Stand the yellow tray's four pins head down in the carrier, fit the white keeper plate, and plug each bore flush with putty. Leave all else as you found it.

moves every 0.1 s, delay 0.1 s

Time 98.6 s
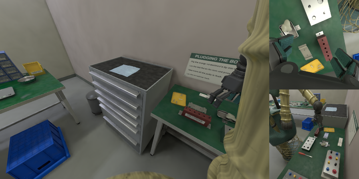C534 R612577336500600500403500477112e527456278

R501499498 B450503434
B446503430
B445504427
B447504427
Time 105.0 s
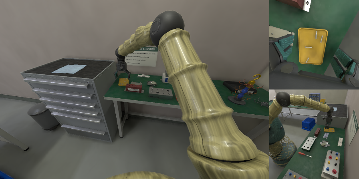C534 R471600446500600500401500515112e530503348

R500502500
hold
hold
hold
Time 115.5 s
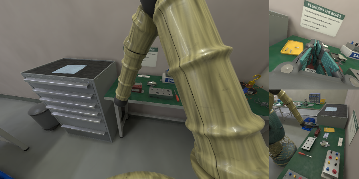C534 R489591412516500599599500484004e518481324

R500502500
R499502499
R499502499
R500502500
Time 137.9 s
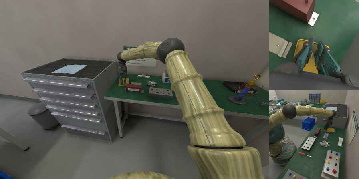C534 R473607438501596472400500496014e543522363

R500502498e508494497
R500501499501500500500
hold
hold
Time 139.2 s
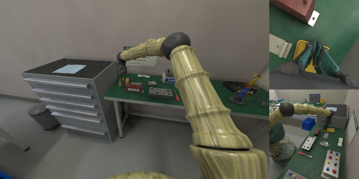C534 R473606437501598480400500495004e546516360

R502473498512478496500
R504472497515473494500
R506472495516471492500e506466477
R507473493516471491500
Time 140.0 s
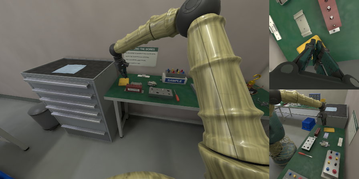C534 R479584433521593530436536433004e551488339

R514485486514474483500e501471469
R514487486513474481500e497472467
R513489485512475480500e493474467
R514492485512477478500e489476468
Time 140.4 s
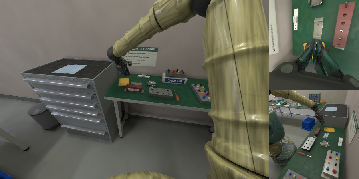C534 R485578427526577558479563426004e551475325

R515493485512478477500e485479469
R514496485511479475500e480482470
R514498485511480474500e476485472
R514500485511482473500e472489476
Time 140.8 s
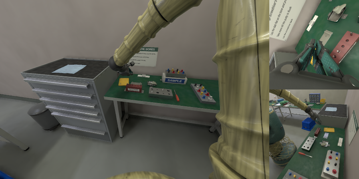C534 R491575421527554580528575440004e543467312

R513501486511484472500e469493481
R512504487510485471500e464498485
R511506488510487470500e459502489
R509508489510489469500e458508495
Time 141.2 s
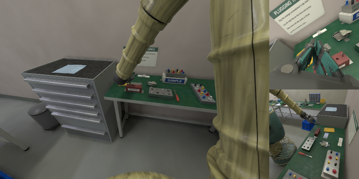C534 R497577414523529593570561463004e528466304

R508510491510491468500e469513509
R507512493510493468500e478518521
R506513495509494469500e478521524
R503515496508496472500e482523527
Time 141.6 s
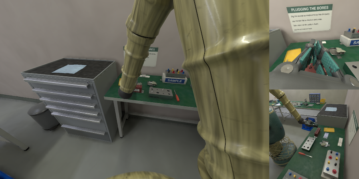C534 R500581411519507598593530480004e519471308

R500516497507498478500e481524525
R501517500504500488500e483520518
R500515500501500496500e489514512
R500509499e496507507
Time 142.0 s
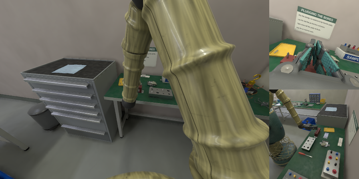C534 R501588410515492598599501485004e511480317

Re499502503
hold
hold
hold
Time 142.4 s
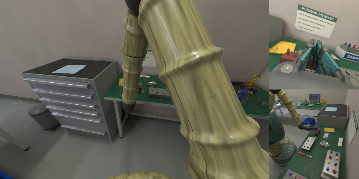C534 R501590410515492598599500485004e509482319

R500501501
R499502502
R499503501
R500503500
R500502500
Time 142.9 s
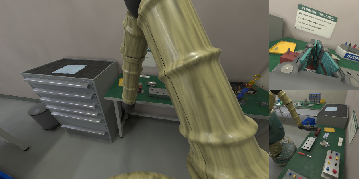C534 R501591410515492598599500485004e509483320

R500502500
R500503500
R500500500
hold
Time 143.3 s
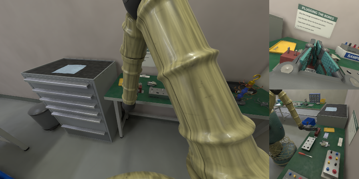C534 R501592410515492598599500485004e509483320

hold
hold
hold
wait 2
Re503501503
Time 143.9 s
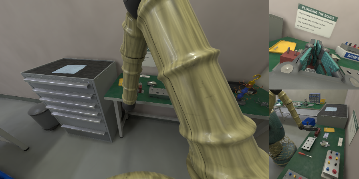C534 R501592410515492598599500485004e509483320

Re510500506
R500500499e514501509
R500501499e515502510
Re510503508
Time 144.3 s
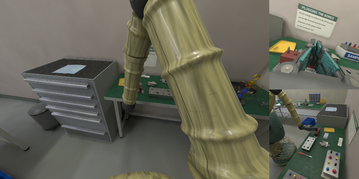C534 R501592410515492598599500485004e514483323

R500502500
R500502500
R500503500
R500504500
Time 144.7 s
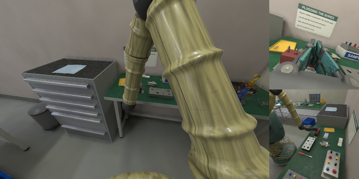C534 R501593410515492598599500485004e514484324

R499505500e500505505
R499504500500500500510
R500500500500500500504
hold
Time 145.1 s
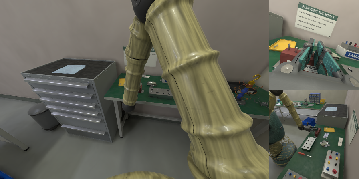C534 R501594410515491598599500485016e514485326

hold
hold
hold
hold
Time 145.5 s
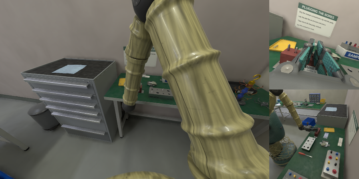C534 R501594410515491598599500485010e514484325

hold
hold
hold
hold
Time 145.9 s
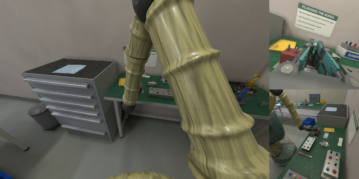C534 R501594410515491598599500485010e514484325

hold
R499491496499500501500
R498483493498500503500
R497477497492502512500
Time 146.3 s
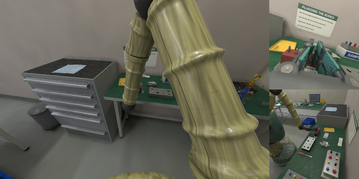C534 R500590409515493599599502485010e516481322

R494476505486503521536
R491477511483505525500e565474486
R487481514483506524500e559484493
R483485517484507522500e545493499
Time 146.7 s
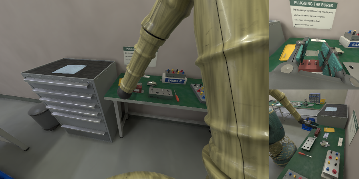C534 R497581412520522595592529474046e540470316

R482489519484509521500e533500504
R479493523482512522500e524507513
R474497528480515523500e519515523
R472503530479517522500e511524533
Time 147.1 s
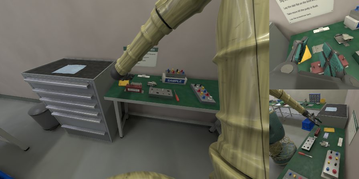C534 R489577421523549584575545452046e550471319

R472509530479519520500e504532540
R474515528478521518500e497539545
R476521525478522515500e490544546
R478528522477523513500e484549545
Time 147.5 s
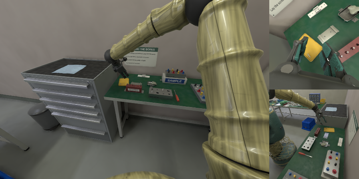C534 R477582433526580554542541419046e551485336

R481533518477523511500e480553542
R486536513478522508500e479552537
R491535508481520505500e481548530
R495528504486515503500
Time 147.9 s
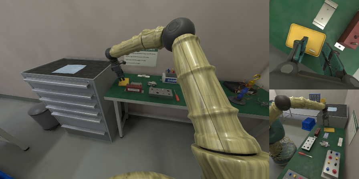C534 R470598440525596510503509400046e541512357

R497519501491509502500
R499508500496504501500
hold
R500500500500500500500
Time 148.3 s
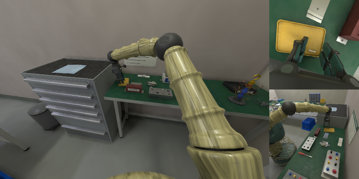C534 R469603441524597499494500400046e538518360

hold
R500500500500500500485
R500502500
R501504500
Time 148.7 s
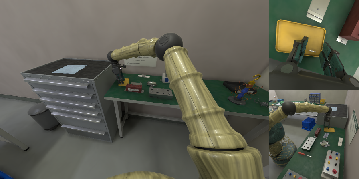C534 R469604441524597499494500400031e538519360

R501505500
R500505500
R499505500
R500506500
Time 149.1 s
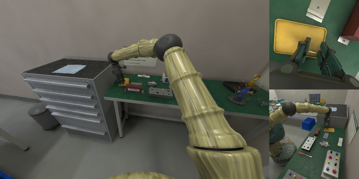C534 R469606441524597499494500400031e538520361

R500505500
R500503500
hold
R500501500500500499490
hold
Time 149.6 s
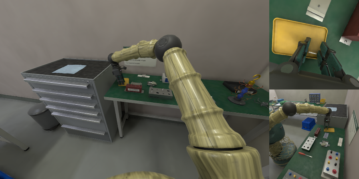C534 R469607441524597499494500400031e538520361

hold
R500501499
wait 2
R501495501
R503491504
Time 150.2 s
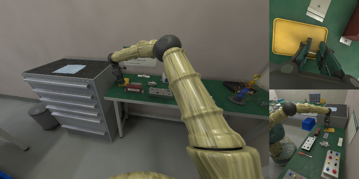C534 R469607441524597499494500400024e538520361

R508492511
R512497516
R510502515
R506504510
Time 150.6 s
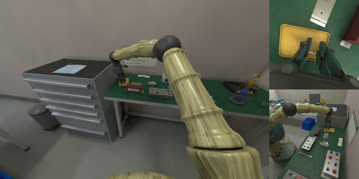C534 R473605447524597499494500400024e538522362

R503506504e503507504
R501506500
R500504499
R499500500500500500510
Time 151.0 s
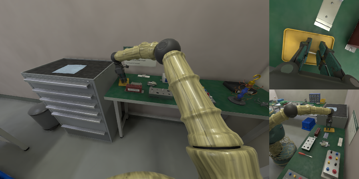C534 R474607448524597499494500400024e539524363

hold
R500500500
hold
hold
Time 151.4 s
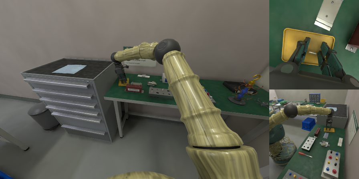C534 R474607448524597499494500400035e539524363

hold
R500493499500502500500
R499487498500506501492
R497487496501517502500
R496493493501528503500
